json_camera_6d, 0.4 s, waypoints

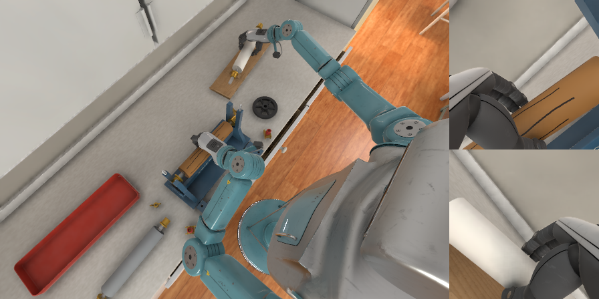R 102 -451 949, -26 16 95, -87 -47 -15, 40, tips 15 18 124, 21 73 125, 4 74 125. L -61 -6 702, -24 17 96, 75 66 7, 41, tips 14 -17 125, 22 -72 125, 4 -73 125. Base. Camera 801, 1 -35 -93
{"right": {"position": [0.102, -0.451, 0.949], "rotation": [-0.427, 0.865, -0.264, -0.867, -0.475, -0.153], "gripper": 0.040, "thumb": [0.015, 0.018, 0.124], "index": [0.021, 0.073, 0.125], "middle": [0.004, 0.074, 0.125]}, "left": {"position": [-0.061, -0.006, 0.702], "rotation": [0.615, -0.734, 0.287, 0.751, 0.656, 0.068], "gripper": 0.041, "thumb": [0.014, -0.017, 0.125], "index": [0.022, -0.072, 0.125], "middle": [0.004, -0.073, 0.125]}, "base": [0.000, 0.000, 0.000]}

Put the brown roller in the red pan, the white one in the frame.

{"right": {"position": [0.115, -0.432, 0.877], "rotation": [-0.169, 0.974, -0.152, -0.945, -0.204, -0.256], "gripper": 0.025, "thumb": [0.018, 0.051, 0.115], "index": [0.020, 0.052, 0.119], "middle": [0.004, 0.064, 0.122]}, "left": {"position": [-0.058, -0.033, 0.629], "rotation": [0.616, -0.734, 0.286, 0.752, 0.656, 0.064], "gripper": 0.026, "thumb": [0.018, -0.051, 0.114], "index": [0.021, -0.051, 0.119], "middle": [0.005, -0.061, 0.121]}, "base": [0.000, 0.000, 0.000]}
